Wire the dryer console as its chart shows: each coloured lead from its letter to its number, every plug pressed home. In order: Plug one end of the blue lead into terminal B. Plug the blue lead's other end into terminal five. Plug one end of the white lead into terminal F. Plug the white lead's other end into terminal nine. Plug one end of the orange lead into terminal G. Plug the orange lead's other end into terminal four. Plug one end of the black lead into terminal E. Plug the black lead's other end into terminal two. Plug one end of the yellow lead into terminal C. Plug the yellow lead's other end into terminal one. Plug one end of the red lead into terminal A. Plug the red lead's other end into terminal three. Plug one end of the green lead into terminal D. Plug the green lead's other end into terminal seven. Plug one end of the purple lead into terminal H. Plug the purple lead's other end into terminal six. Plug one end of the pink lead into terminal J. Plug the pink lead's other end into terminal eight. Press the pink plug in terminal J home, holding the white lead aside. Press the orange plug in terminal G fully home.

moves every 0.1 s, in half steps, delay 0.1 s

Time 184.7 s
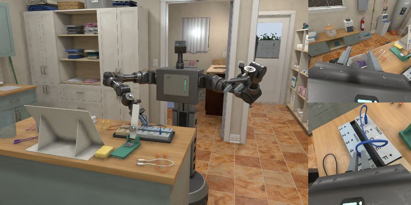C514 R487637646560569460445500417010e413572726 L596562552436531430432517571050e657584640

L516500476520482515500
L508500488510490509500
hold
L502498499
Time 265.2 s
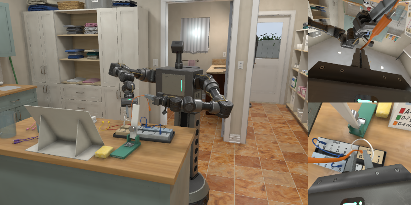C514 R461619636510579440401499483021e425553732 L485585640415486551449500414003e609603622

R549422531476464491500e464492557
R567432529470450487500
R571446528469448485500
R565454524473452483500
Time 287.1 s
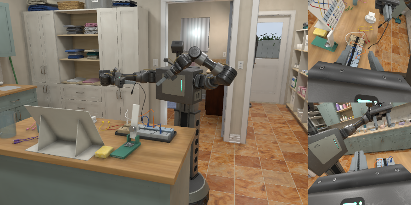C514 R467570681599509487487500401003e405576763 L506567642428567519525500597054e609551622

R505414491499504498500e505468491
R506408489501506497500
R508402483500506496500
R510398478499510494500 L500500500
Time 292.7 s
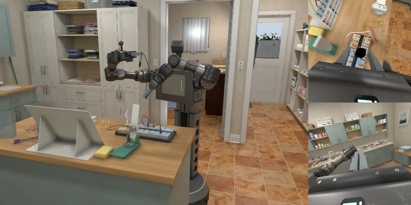C514 R480519651582487444444500417002e414564745 L485588645437577511525507597054e585550623

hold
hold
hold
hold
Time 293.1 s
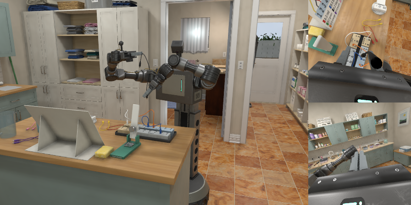C514 R480519651582487444444500417002e414564745 L485588645437577511525507597054e585550623

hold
L498500501499500498460
L498500501499500498460
L500498500500500500460
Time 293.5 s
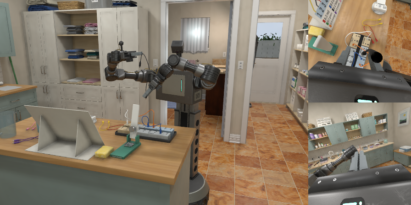C514 R480519651582487444444500417002e414564745 L484588645438578510525507596054e585550623

L500498500500500500460
L501500502500500500465
L501500502
hold
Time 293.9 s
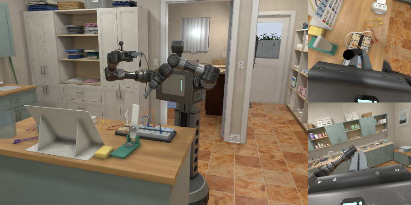C514 R480519651582487444444500417002e414564745 L484588645438578510525507596011e585549624

hold
hold
hold
hold
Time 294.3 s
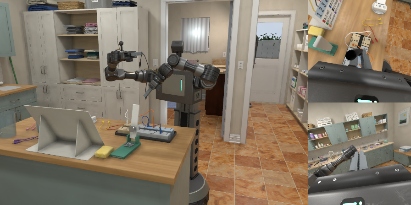C514 R480519651582486444444500417002e414564745 L484588645438578510525507597010e585549623

R501506502 L501504497
R501516502 L501514493500498500500
R500542504 L502536484502492499500
R500568504 L504556474504484498500
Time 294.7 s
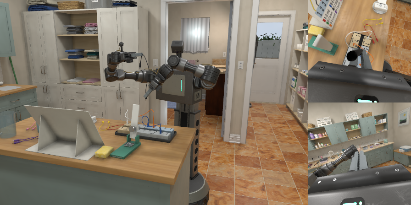C514 R480521652582486444444500417002e414565745 L485590644438578510524507597010e585550623

R501598506 L506580465504478498500
R502614510 L508594457504476498500
R500622511e488578532 L505600456505478498500
R502622510e491572534 L499594463504480498500
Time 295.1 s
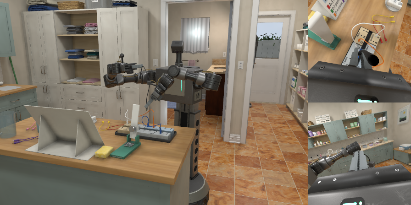C514 R480542653582486444444500417002e411579749 L486607636438578503509504600010e587560621

R503622512 L489588474501484497500
R503620512 L480582485501490497500e482544499
R500604511 L475574493e477542501
R501586508 L477564497e481540502
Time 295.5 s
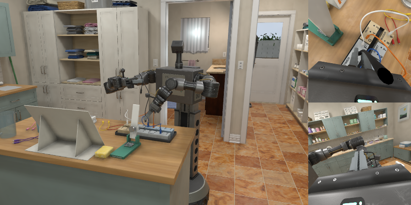C514 R481567655582486444444500417002e410594755 L483625631440580498500502600010e585571619

R502554504 L484550498e487532501
R503530503 L494536501e497522499
R501508502 L498520501
L501510502
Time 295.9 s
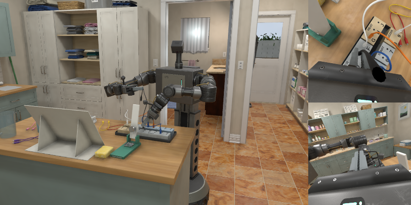C514 R481577656582486444444500417002e410601758 L480635631439580498500502600010e582578620

hold
hold
L500500500
hold
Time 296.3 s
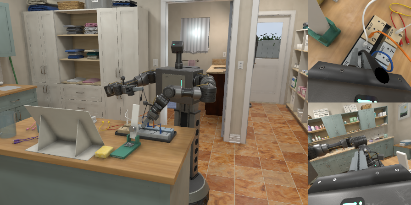C514 R481578656582486444444500417002e410601758 L480636631439580498500502600010e582579620

hold
L501504502
L503510503
L503516501
L502520499
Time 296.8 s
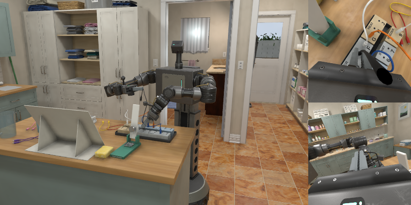C514 R481577656582486444444500417002e410601758 L480637631439580498500502600010e582579620

L500524500
L502530499
L502528499
L502524499501500497500
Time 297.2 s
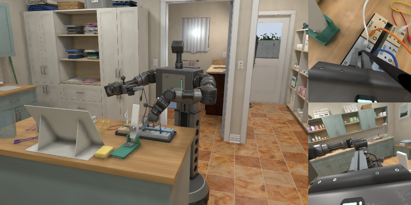C514 R481577657582486444444500417002e410601758 L480639631438579498500502600010e583582620

L502510499
L502504499
L502502499
hold
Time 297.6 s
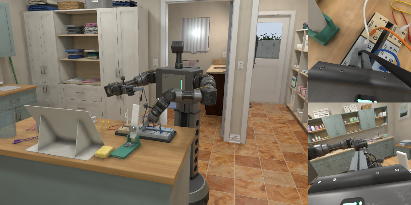C514 R481578656582486444444500417002e410601758 L480640631438579498500502600010e583582620

hold
hold
hold
hold
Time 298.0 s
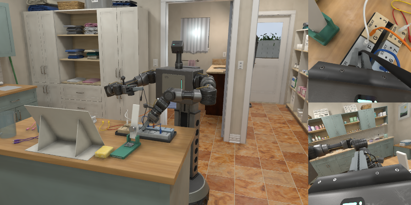C514 R481577656582486444444500417002e410601758 L480640631439579498500502600010e583582620

L502502499499500498511
hold
hold
hold
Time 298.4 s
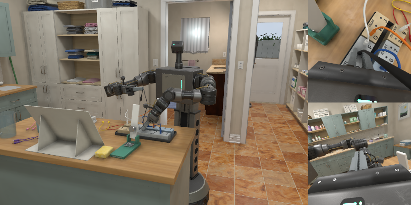C514 R481577656582486444444500417002e410601758 L480640631439579498500502600022e582582620

hold
L501496502
L503490501
L506474499
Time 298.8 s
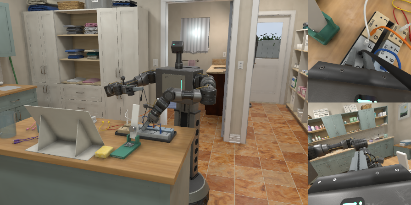C514 R481577656582486444444500417002e410601758 L480640631439580498500502600021e582582620

L511456500
L518428501
L527406501e527434497
L533390505501502502500
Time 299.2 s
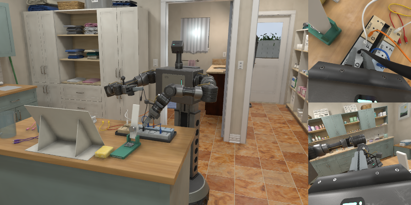C514 R481578656582486444444500417002e410601758 L482631631439579498500502600021e584577619

L533384516501504502500
L525382533502510505500
L516384552502516510500
L507388571504522514500
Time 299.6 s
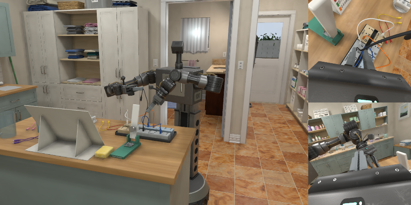C514 R481577656582486444444500417002e410601758 L489608635437578500503502600021e591562620

L500392581505524515500e511458506
L499404577505524515500e508460508
L498424564504520514500
L499450542504514509500
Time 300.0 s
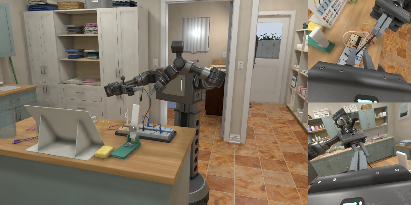C514 R481577656582486444444500417002e410601758 L490585649430571512518501598021e593553621

L499474522504508505500
hold
hold
L500500500
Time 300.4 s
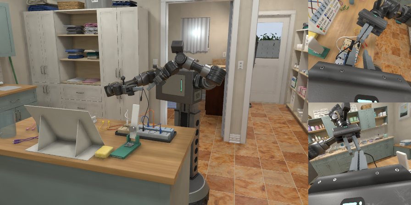C514 R481578656582486444444500417002e410601758 L489579656428567518525500597021e594551622

hold
hold
hold
hold
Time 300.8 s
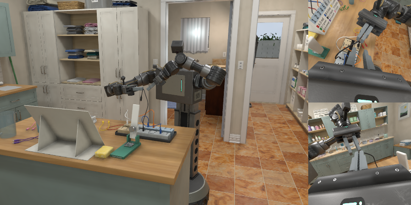C514 R481577656582486444444500417002e410601758 L489579656428567519525499597021e594551622

hold
L496506502500500500514
L490516502503500501500
L481536502507500501500
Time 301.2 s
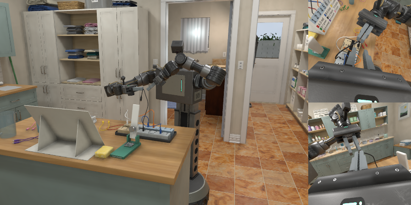C514 R481577656582486444444500417002e410601758 L489579656428567519525499597021e593552622

L473554503511500504500
L466560506512500503500
L462554508510502502500
L461540510505502502500
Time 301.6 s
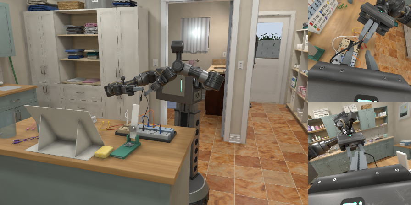C514 R481577656582487444444500417002e410601758 L484589656427564523525493597035e590561620

L464526513503500501500
L474516511
L485508506
hold
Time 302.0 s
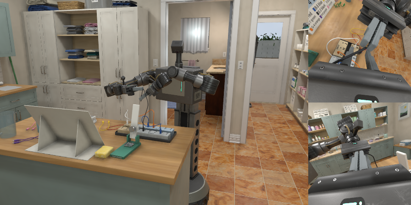C514 R481577656582486444444500417002e410601758 L476595658427563525526491596035e583566620

hold
hold
hold
L500500500500500500464
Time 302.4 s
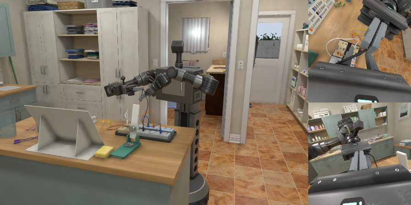C514 R481577656582486444444500417002e410601758 L476596658427563525525491596035e583566620

L500500500
hold
hold
hold
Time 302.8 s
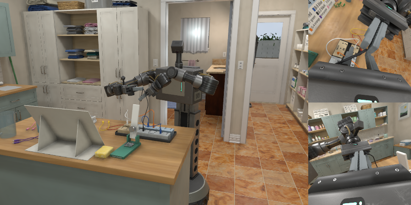C514 R481577656582486444444500417002e410601758 L476596658427563525525491596035e583566620

hold
hold
hold
hold
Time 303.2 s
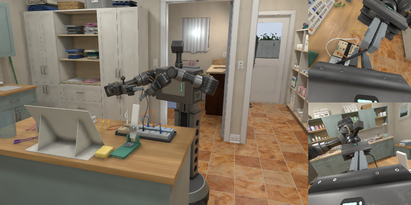C514 R481577656582486444444500417002e410601758 L476596659427563525525491596010e583566620

hold
R500500500500500500540
R500500500500500500540
R500500500500500500540
R501498502500500500527
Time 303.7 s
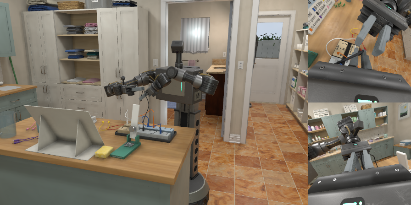C514 R481577656582486444444500417030e410601758 L476596659427563525525491596010e583566620

hold
R500500500
R498500501
R495500504
R485502511 L502500499
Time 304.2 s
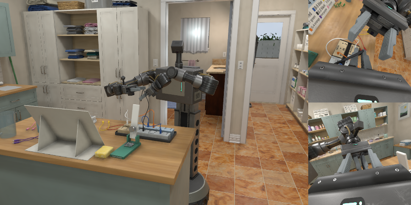C514 R481577656582486444444500417050e410601758 L476596659427563525525491596010e583566620

R468502523 L508502499
R452506534501502502500 L525512491497500499500
R439512544503504503500 L548524481497500497500
R429526548508510509500 L573536468493500494500e572506490
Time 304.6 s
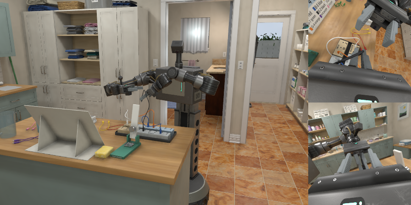C514 R474578660582487444443500418050e408601764 L478597658427564525525491596010e585567620

R424542551515520520500 L594544461492500492500
R419558550523528527500 L605548456492500492500
R416572552529534531500 L608552457492500492500
R411580552534538533500e490448596 L606554458492500491500
